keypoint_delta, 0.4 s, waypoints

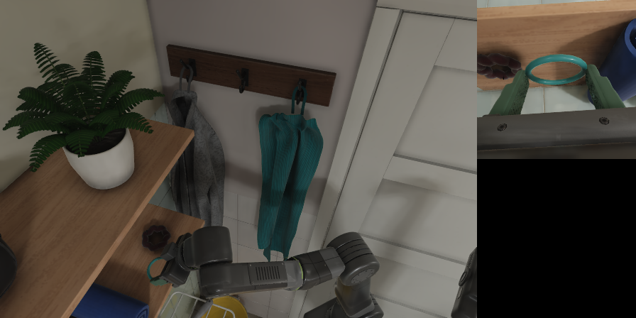R -188 779 403, -61 77 18, -29 0 -96, 65. Camera 2275, 0 70 71, 100 0 0

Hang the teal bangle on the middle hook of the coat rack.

R557454550506434563467444605
